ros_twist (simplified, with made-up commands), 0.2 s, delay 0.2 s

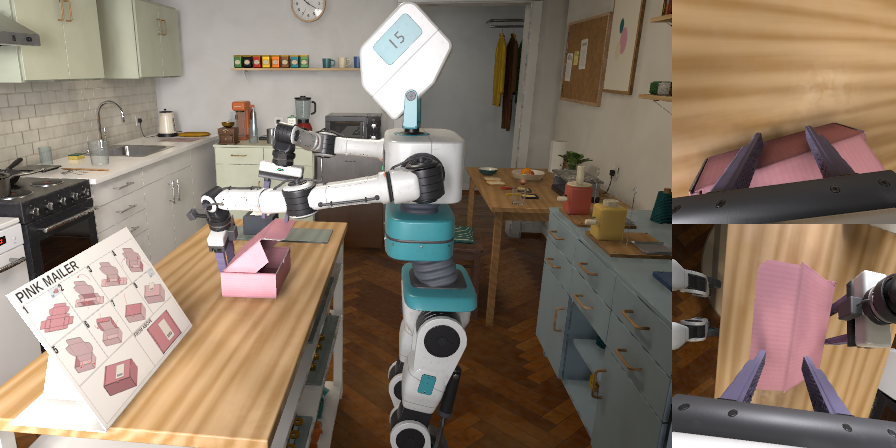R 475 -43 202, 16 1 -99, 99 -2 16, 60. L 619 4 43, 0 -34 -94, -1 -94 34, 70. Base. Camera 163 1542 640, 8 -96 -28, -100 -8 0

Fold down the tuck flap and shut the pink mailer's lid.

right_twist: {linear: {x: 0.042, y: 0.001, z: -0.091}, angular: {x: 0.00, y: 0.00, z: 0.00}}
right_gripper: {position: 0.060}
left_twist: {linear: {x: 0.000, y: 0.000, z: 0.000}, angular: {x: 0.00, y: 0.00, z: 0.00}}
left_gripper: {position: 0.070}
cmd_vel: {linear: {x: 0.000, y: 0.000}, angular: {z: 0.00}}
